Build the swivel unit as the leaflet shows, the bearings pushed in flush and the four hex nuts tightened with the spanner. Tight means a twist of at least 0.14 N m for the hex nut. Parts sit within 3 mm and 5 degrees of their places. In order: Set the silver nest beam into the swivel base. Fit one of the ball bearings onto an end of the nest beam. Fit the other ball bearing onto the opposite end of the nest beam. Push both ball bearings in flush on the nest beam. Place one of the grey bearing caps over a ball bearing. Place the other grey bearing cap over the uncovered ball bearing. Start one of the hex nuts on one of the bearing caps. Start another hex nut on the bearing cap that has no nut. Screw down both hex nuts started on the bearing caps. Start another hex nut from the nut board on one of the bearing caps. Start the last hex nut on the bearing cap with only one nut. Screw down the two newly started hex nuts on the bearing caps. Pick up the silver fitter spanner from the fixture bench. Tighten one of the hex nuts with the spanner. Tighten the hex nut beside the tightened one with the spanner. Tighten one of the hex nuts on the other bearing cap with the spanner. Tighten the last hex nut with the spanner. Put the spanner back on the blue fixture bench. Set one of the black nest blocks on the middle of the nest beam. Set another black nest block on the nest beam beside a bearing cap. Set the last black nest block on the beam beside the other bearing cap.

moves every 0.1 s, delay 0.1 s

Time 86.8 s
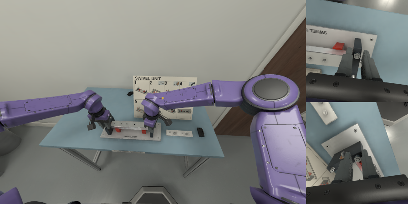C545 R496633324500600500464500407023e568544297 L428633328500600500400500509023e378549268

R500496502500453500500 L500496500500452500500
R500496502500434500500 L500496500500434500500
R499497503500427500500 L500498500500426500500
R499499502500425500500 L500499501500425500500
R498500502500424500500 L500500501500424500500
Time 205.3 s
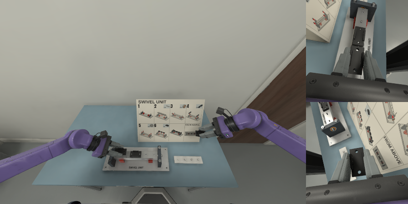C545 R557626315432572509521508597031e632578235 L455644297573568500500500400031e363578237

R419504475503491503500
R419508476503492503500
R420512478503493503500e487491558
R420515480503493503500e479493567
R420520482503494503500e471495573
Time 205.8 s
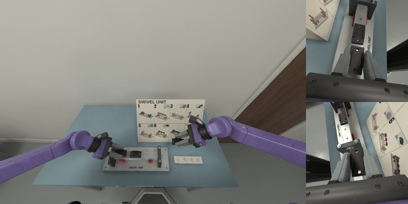C545 R524629305429570503509505599031e629574251 L455646297573568500500500400031e363579238

R422523483504494503500e461498575
R429528484504495502500
R438531486503496502500
R457532490
R475530493501499502500
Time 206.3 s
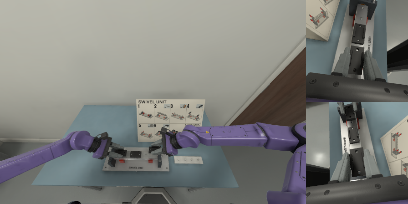C545 R495639298427569500501501600031e614573280 L455646297573568500500500400031e363579238

R490521497
hold
R500503500
hold
hold
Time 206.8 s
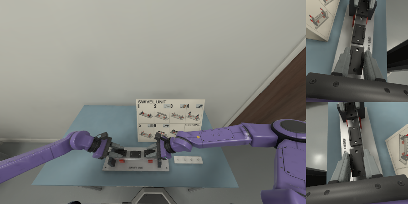C545 R490646297426567500500500600031e607577287 L455646297573568500500500400031e363579238

R500504500500499499500 L500503500
R501507500 L500506500
R501509500 L500509499
R501510500 L500510499
R500509500 L500510500
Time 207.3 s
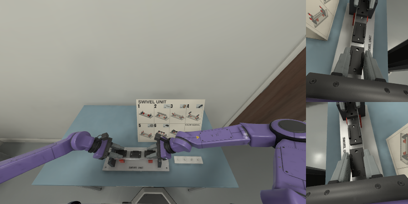C545 R490648297427568500500500600031e607577287 L455648297573568500500500400031e363579238

R500509500 L500509500
hold
hold
hold
R500501500500500499514 L500501500500500500514
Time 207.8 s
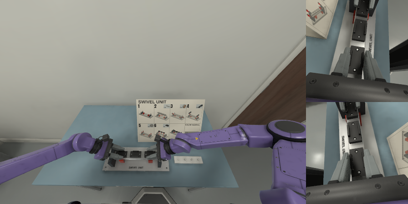C545 R490651297426568500500500600031e607579288 L455651297573568500500500400031e363579240

R500499500 L500499500
R500490500 L500490500
R500478500 L500479500
R498466500501500499500 L500467501501500499500
R496459501502501498500 L500460501502500499500
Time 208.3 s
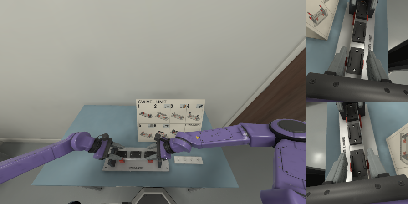C545 R490648297427568500500500600045e607577287 L455648297573568500500500400045e363579238

R494460501502501497500 L500461502
R494466501502501497500 L499467503502501499500
R495479501 L499479503
hold
hold
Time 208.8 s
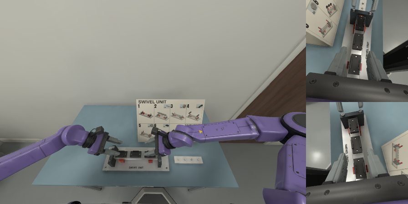C545 R488633297429571502501497600045e607569287 L455633298574567501499503400045e363578233

hold
hold
hold
hold
hold
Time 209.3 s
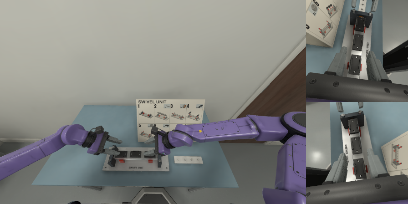C545 R488633298429571502501497600045e606568287 L455633298574567501499503400045e363578233

hold
hold
hold
hold
hold
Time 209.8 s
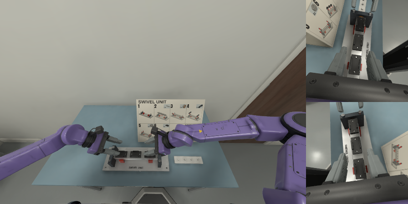C545 R488633298429571502501497600045e606568287 L455633298574567501499503400045e363578233

done
